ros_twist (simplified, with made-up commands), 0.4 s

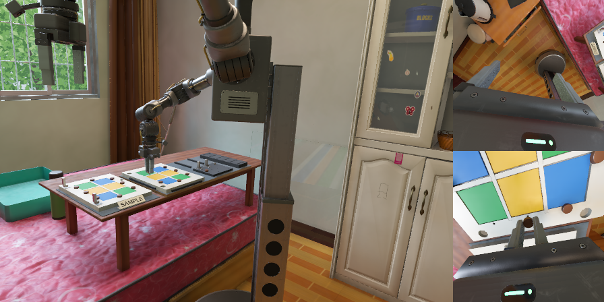R 471 -295 856, 0 0 -100, -81 59 0, 19. L 420 506 1311, 0 0 -100, 0 -100 0, 110. Base. Camera 45 1178 1337, 3 -97 -24, -100 -4 5

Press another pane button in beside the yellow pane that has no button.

right_twist: {linear: {x: 0.003, y: -0.003, z: -0.043}, angular: {x: 0.00, y: 0.00, z: 0.00}}
right_gripper: {position: 0.000}
left_twist: {linear: {x: 0.000, y: 0.000, z: 0.000}, angular: {x: 0.00, y: 0.00, z: 0.00}}
left_gripper: {position: 0.110}
cmd_vel: {linear: {x: 0.000, y: 0.000}, angular: {z: 0.000}}
